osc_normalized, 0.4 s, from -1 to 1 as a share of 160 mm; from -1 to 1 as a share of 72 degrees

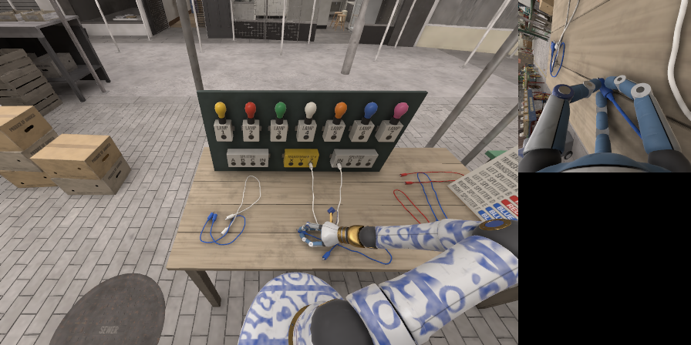R 418 -34 13, 36 75 -55, -25 -49 -84, 12, tips 0 -15 147, 13 1 146, -14 2 146. Base. Head 0 46. Camera 20 151 774, 70 0 -72, 0 -100 0

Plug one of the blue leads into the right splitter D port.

[-0.002, 0.000, 0.331, 0.000, 0.000, 0.000, 1.00, 0.000, 0.000, 0.000, 0.002, -0.004, -0.007, 0.003, -0.010, -0.002, 0.000, 0.000, 0.000, 0.000, 0.000]
